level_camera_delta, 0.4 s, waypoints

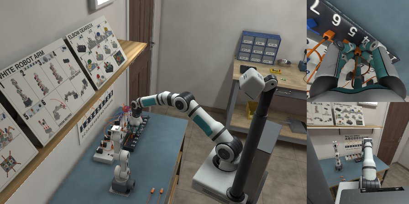R -84 1227 1538, -9 100 2, -55 -4 -83, 23, tips 0 -22 146, 19 -6 145, 11 14 145, -11 15 145, -18 -6 145. Base. Camera 1289, 3 53 85, 100 -5 0

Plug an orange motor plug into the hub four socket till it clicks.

R499498500500500500523t500494501i507498501m508512502r492512502l493498501 B500500500
